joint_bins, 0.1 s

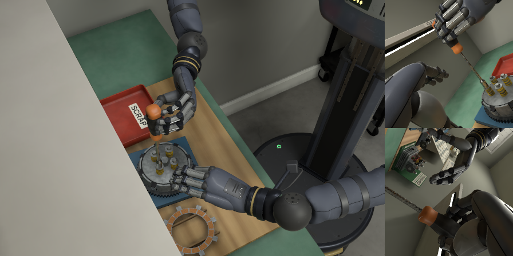R joints 40 65 -70 116 -59 -28 32, 587 -232 283, 98 -19 1, 19 98 0, 26, tips 15 29 123, 21 70 126, 4 71 127, -13 71 123, -28 66 109. L joints 45 10 -46 63 103 -45 -71, 610 -92 185, 15 -60 -78, -19 76 -62, 96, tips 15 12 123, 21 -106 124, 4 -106 125, -13 -107 122, -28 -104 102. Torso joints 858. Base. Camera 998 204 1117, -44 -36 -82, -63 78 0

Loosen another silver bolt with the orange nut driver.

129 131 129 122 78 137 180 29 128 128 128 128 128 128 128 128 128 128 128 128 128 128 128 128 128 128 128 128 128 128 255 128 128 128 128 128 128 128 128 128 128 128 128 128 128 128 128 128 128 128
